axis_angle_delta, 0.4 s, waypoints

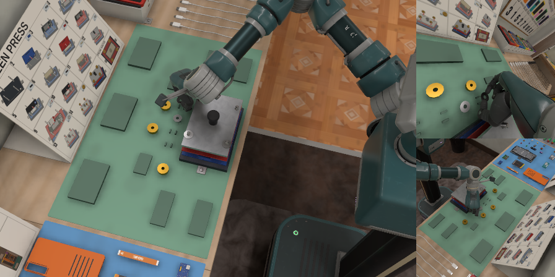R 579 -162 31, -1 0 -100, 66 -75 0, 9, tips 18 30 107, 18 63 108, 6 44 66, -10 42 59, -22 40 54. Base. Camera 351 498 1051, 11 -48 -87, -97 -26 2

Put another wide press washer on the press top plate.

position: -1.2 0.1 4.5; gripper: 0.5; thumb: 0.0 0.2 -0.1; index: 0.1 -0.4 -0.1; middle: 0.0 0.0 0.0; ring: 0.0 0.0 0.0; little: 0.0 0.0 0.0
base: 0.0 0.1 0.0
